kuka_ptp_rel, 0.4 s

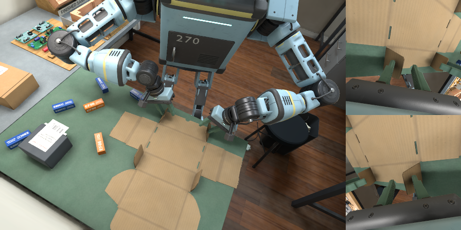R joints 79 50 -86 136 -125 63 -78, 325 -88 66, 12 45 -89, -23 -85 -46, 43. L joints 80 43 -78 118 81 -68 54, 371 82 67, -12 -45 -89, -23 -85 47, 42. Torso joints 452. Base. Camera 839 -95 777, -58 4 -82, -10 99 12

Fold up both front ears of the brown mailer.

R: PTP_REL {A1 -3.48, A2 -4.51, A3 -1.39, A4 -5.27, A5 -4.64, A6 -2.70, A7 0.09}
R: GRIP(50.5)
L: PTP_REL {A1 -3.50, A2 -3.42, A3 -1.55, A4 -3.07, A5 -3.47, A6 3.20, A7 -0.25}
L: GRIP(50.0)
